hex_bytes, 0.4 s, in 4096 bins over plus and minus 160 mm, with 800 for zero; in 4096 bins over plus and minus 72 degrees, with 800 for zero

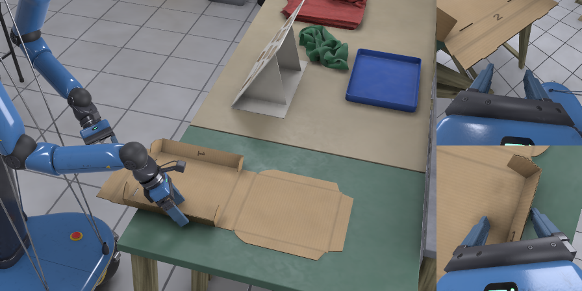R -73 1194 1278, 54 84 0, 15 -9 -98, 89. L -310 1243 1556, 48 60 -63, -87 25 -42, 65. Base. Camera 1999, 2 60 80, 100 -3 0

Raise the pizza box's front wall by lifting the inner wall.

8007FF8068008008000C380871E92F7FB81F86A4DF800800800
